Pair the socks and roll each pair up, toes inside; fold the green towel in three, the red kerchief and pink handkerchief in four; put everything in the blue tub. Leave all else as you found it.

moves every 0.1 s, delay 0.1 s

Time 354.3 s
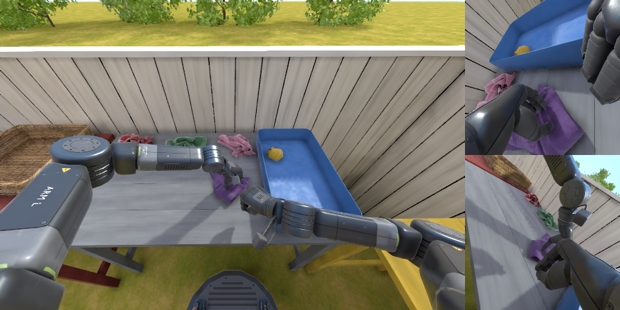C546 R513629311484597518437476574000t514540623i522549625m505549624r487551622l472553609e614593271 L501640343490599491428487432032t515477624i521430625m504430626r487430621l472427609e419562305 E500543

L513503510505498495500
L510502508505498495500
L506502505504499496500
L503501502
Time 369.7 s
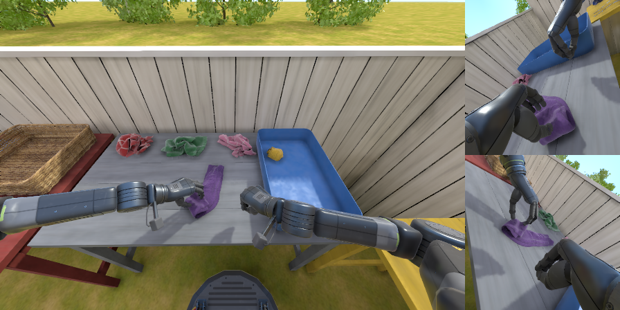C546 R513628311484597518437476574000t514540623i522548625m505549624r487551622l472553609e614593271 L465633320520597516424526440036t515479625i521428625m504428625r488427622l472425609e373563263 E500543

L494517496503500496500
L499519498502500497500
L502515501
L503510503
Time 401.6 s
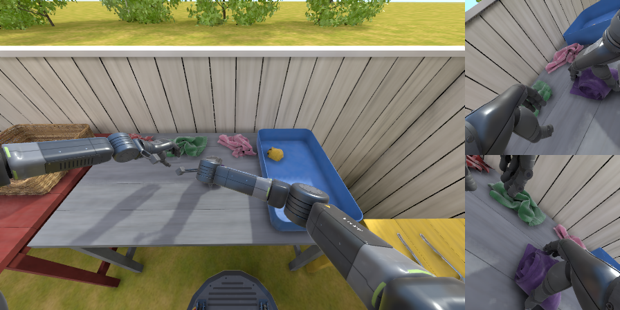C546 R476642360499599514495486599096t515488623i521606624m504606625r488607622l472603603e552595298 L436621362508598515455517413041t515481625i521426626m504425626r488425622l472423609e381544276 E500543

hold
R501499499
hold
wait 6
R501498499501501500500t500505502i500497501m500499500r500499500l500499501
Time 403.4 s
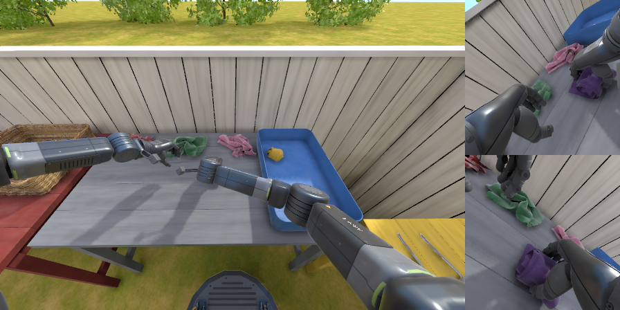C546 R476641361499599516496484599053t515512625i521578625m504583625r488583622l473582611e552595297 L436621362508598515455517413041t515481625i521426626m504425626r488425622l472423609e381544276 E500543

R501498500t500509500i500496500m500488500r500489500l500493499
Rt500504500i500496500m500495500r500495500l500496500
R501499500501500500500t500503500m500496500r500496500l500495500
Rt500500499i501500500m500499500r500497500l500496500
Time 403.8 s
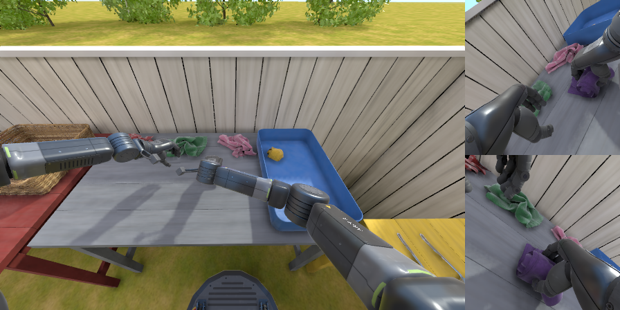C546 R476641361499598518496482598035t515521625i521571625m504571625r488571622l473575609e552596297 L436621362508598515455517413041t515481625i521426626m504425626r488425622l472423609e381544276 E500543

R501499500501500500500t501512497i500495499m500496499r500494500l500493500
Rt502523494i500489497m500493498r500495500
R501499501501500500500t502525493i499487497m500493498
Rt501514496i499492498m500495499r500497500l500497500
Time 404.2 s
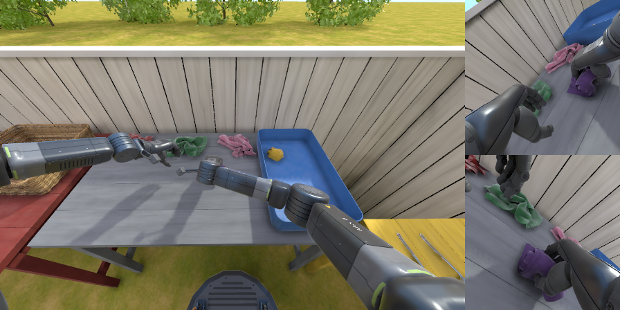C546 R476641361499598519496481598016t516534622i521564624m504566624r488566622l472568609e552596297 L436621362508598515455517413041t515481625i521426626m504425626r488425622l472423609e381544276 E500543

R500499499502500500500t501505500i500495500m500497500r500496500l500496500
Rt500500501i500497500m500498500
Rt500499501m500498500r500496500l500497500
Ri500498500m500498500r500496500l500497500
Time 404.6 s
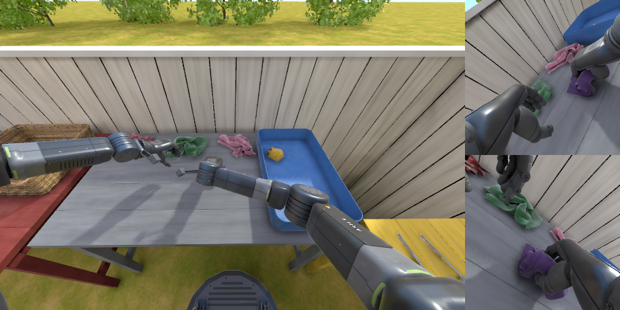C546 R476641362499598521496479598016t515533623i521564625m504564624r488563622l472564609e552596297 L436621362508598515455517413041t515481625i521426626m504425626r488425622l472423609e381544276 E500543

Rt500499500
Rt500499500i500499500
Rt500499500m500499500l500499500
Rt500499500
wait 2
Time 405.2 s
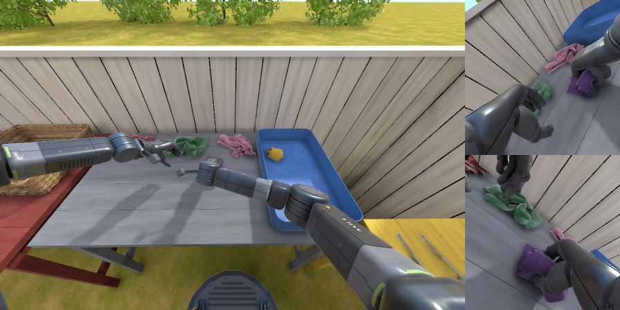C546 R476641362499598521496479598020t515528624i521564625m504563625r488559622l472561609e552596297 L436621362508598515455517413041t515481625i521426626m504425626r488425622l472423609e381544276 E500543

Ri500500501
Rt500500501
hold
Ri500499499l500499500
Rt500502500i500498499m500499500r500498499l500498500
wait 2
Rr500499500
R502497499
R503493500501500501500
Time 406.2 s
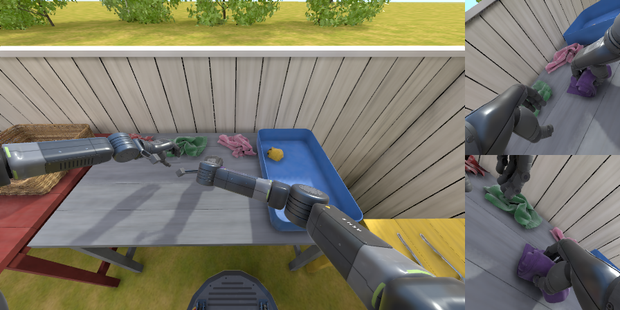C546 R476641362499598521496479598020t515528625i521564625m504563625r488558622l472559609e552596297 L436621362508598515455517413041t515481625i521426626m504425626r488425622l472423609e381544276 E500543

R505487500
R507481500501501500500
R508476500502501500500e508491507
R509474500
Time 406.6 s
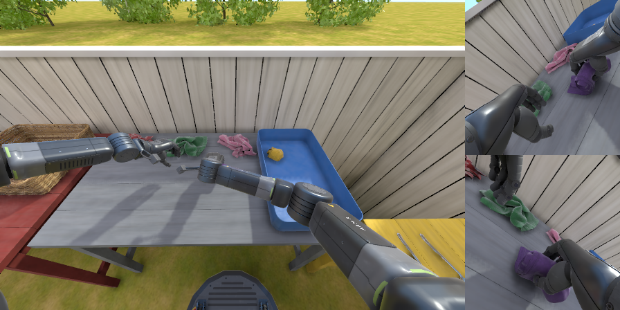C546 R478635362499598522497478598020t515528625i521564625m504563625r488558622l472559609e554595298 L436621362508598515455517413041t515481625i521426626m504425626r488425622l472423609e381544276 E500543

R509475500502500500500
R507480499
R505487499501501500500
R503493499
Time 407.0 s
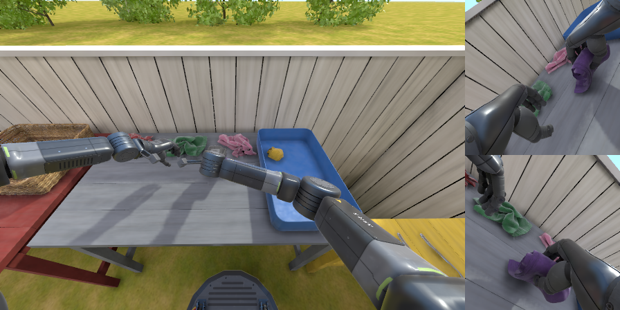C546 R481627362499597524497476597020t515528625i521564625m504563625r488558622l472559609e558591300 L436620362508598515455517413041t515481625i521426626m504425626r488425622l472423609e381544276 E500543

hold
hold
hold
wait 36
R504491500
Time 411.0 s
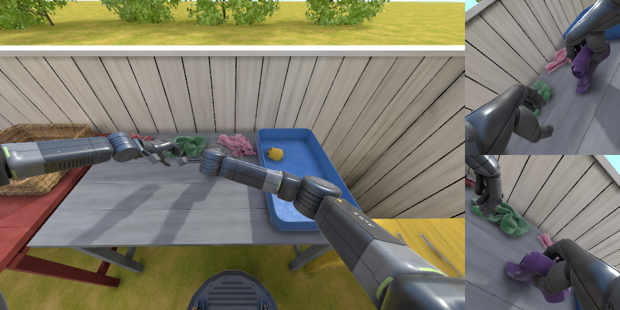C546 R481625362499597524498475597020t515528625i521564625m504563625r488558622l472559609e558591300 L436620362508598515455517413041t515481625i521426626m504425626r488425622l472423609e381544276 E500543

R507482500501500500500
R512471501502501500500
R516465502e512485507
R520463503502501500500e515483507
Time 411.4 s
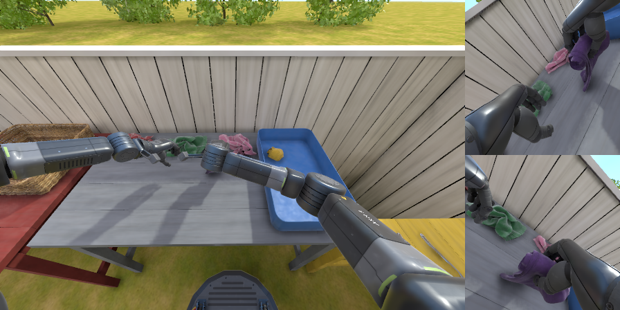C546 R485617363499597526499474597020t515528625i521564625m504563625r488558622l472559609e560589301 L436620362508598515455517413041t515481625i521426626m504425626r488425622l472423609e381544276 E500543

R523465504502501500500e517484506
R528470505502502500500
R532473507503502500500
R534478508503502499500
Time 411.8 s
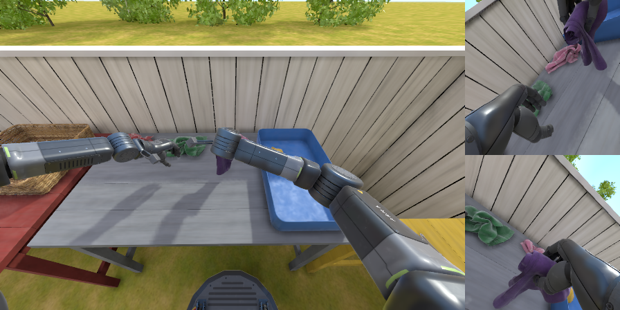C546 R495604365500596529501471596020t515528625i521564625m504563625r488558622l472559609e568583304 L436621362508598515455517413041t515481625i521426626m504425626r488425622l472423609e381544276 E500543

R535481509504503499500
R537485510504503500500
R538486512503502500500e528492495
R538488512503502500500e527491494
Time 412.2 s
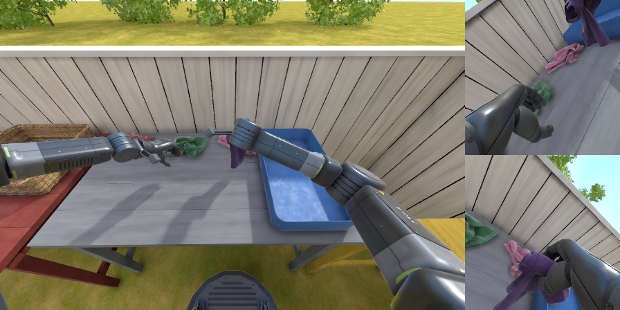C546 R509597370501594534504466594020t515528625i521564625m504563625r488558622l472559609e578581303 L436621362508598515455517413041t515481625i521426626m504425626r488425622l472423609e381544276 E500543

R538489513503502500500
R538492513503502500500
R538493513503502500500
R538495513503502500500
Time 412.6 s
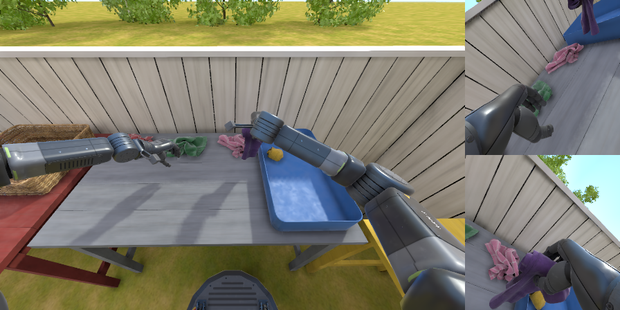C546 R525593376503593538506462592020t515528625i521564625m504563625r488558622l472559609e589578300 L436621362508598515455517413041t515481625i521426626m504425626r488425622l472423609e380544276 E500543

R538496514503503500500
R539499514503503499500e521496490
R539499515503502499500e520495490
R539500516503501500500e518496490
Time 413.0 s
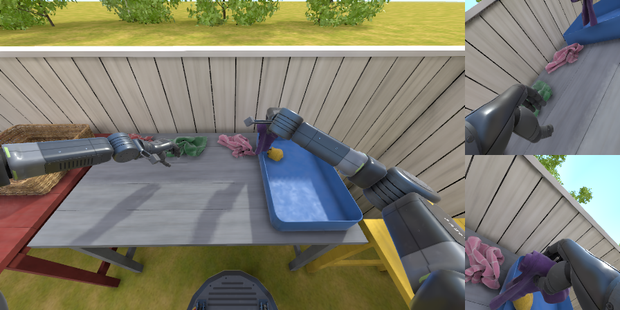C546 R539592382504591541509459591020t515528625i521563625m504563625r488558622l472559609e598577296 L436621362508598515455517413041t515481625i521426626m504425626r488425622l472423609e380544276 E500543

R538501516503501500500
R537502515503502500500
R535502514
R522501509501501500500
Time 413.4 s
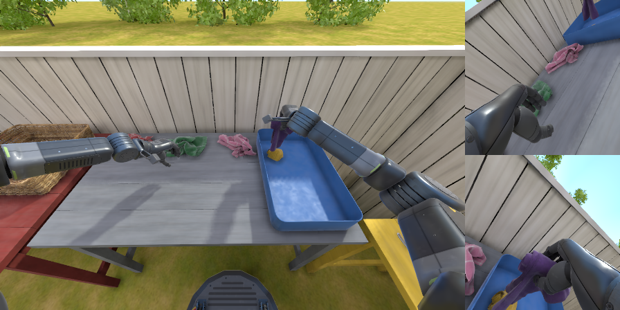C546 R556593390506589544511455589020t515528625i521563625m504563625r488558622l472559609e605576291 L436621362508598515455517413041t515481625i521426626m504425626r488425622l472423609e380544276 E500543

hold
hold
hold
hold
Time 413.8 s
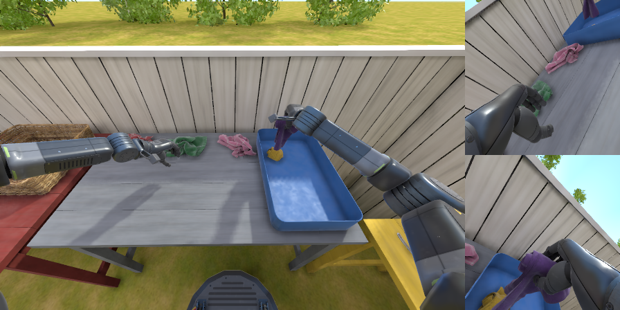C546 R560593392506589545511455589020t515528625i521563625m504563625r488558622l472559609e607576290 L436621362508598515455517413041t515481625i521426626m504425626r488425622l472423609e380544276 E500543

hold
R500499499
hold
hold
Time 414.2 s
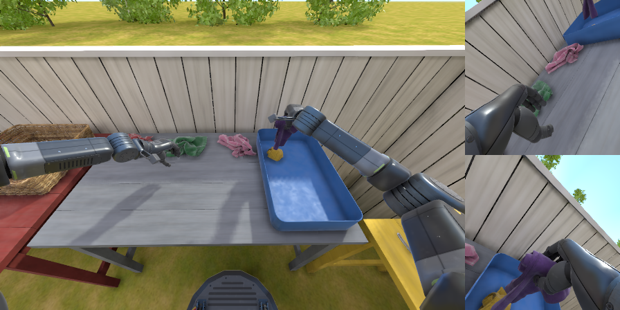C546 R560593392506589545511455588020t515528625i521563625m504563625r488558622l472559609e607576290 L436621362508598515455517413041t515481625i521426626m504425626r488425622l472423609e380544276 E500543

hold
R502499500501500500500
R515500506502501500500
R529503513503502500500
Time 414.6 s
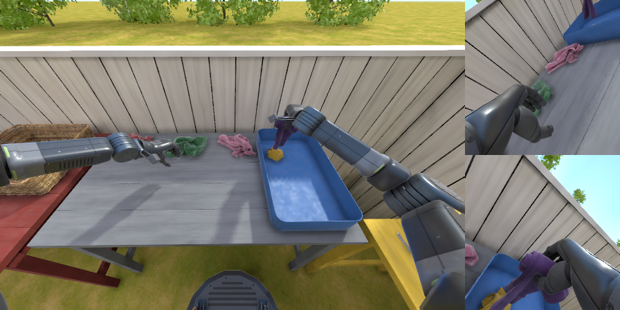C546 R560593392506589546511454588020t515528625i521563625m504563625r488558622l472559609e607576290 L436621362508598515455517413041t515481625i521426626m504425626r488425622l472423609e380544276 E500543

R537505517503502500500e507497495
R536507518503502500500
R533510518503502499500
R530517518503501499500
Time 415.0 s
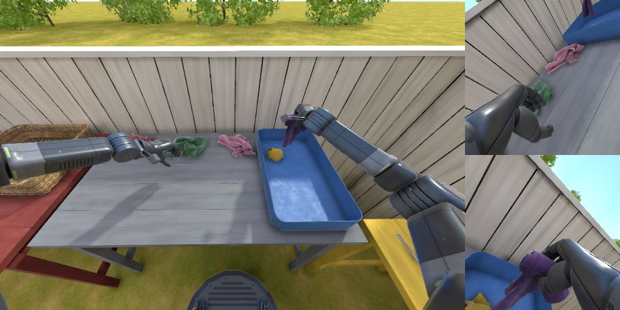C546 R573595399507587548514451586020t515528625i521563625m504563625r488558622l472559609e609575288 L436621362508598515455517413041t515481625i521426626m504425626r488425622l472423609e380544276 E500543

R524524516
R518530512503500500500
R512535507
R508537503
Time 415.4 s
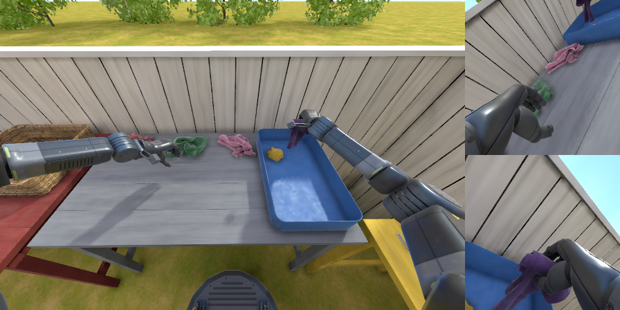C546 R584608407508585551514448584020t515528625i521563625m504563625r488558622l472559609e607579288 L436621362508598515455517413041t515481625i521426626m504425626r488425622l472423609e380544276 E500543

R503531500501500500500e493513499
R501523498e495510499
R500513495e499507497
R499509492e501505496
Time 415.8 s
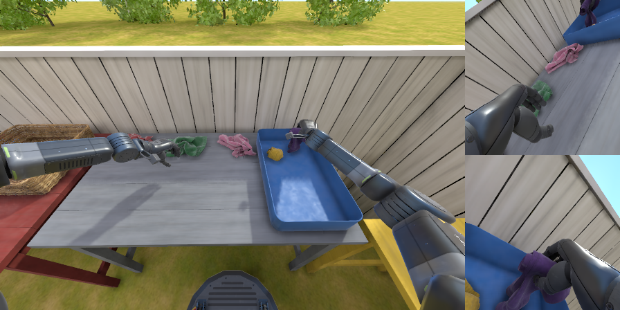C546 R586620407508585552514447584020t515528625i521563625m504563625r488558622l472559609e605584287 L436621362508598515455517413041t515481625i521426626m504425626r488425622l472423609e380544276 E500543

R499507489499501500500
R500509487
R499511486499500500500
R499510486498500500500
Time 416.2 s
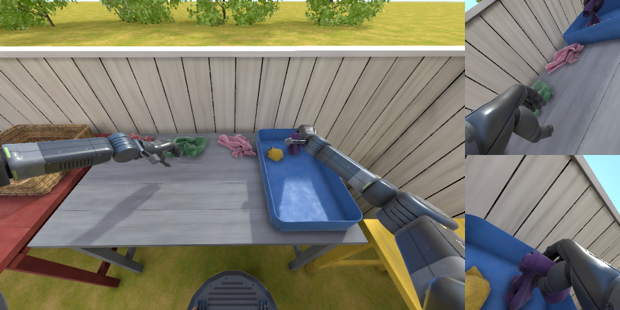C546 R585624403509585551514448584020t515528625i521563625m504563625r488558622l472559609e606587285 L436621362508598515455517413041t515481625i521426626m504425626r488425622l472423609e380544276 E500543

R498510485497500501500
R498510484496500501500
R498510484495500501500
R498509485494500501500
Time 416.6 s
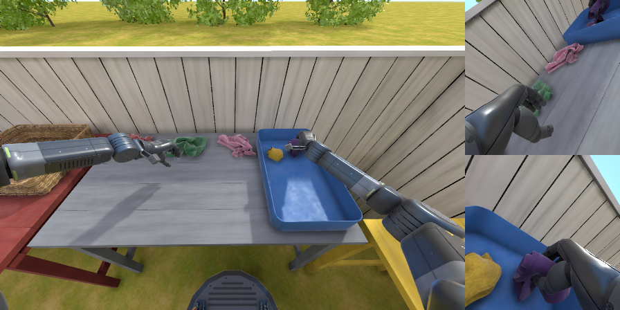C546 R584629397508588547515452587020t515528625i521563625m504563625r488558622l472559609e609589281 L436621362508598515455517413041t515481625i521426626m504425626r488425622l472423609e380544276 E500543

R499509485494500501500
R499508485494500501500
R498506487495500501500
R499504491496500501500
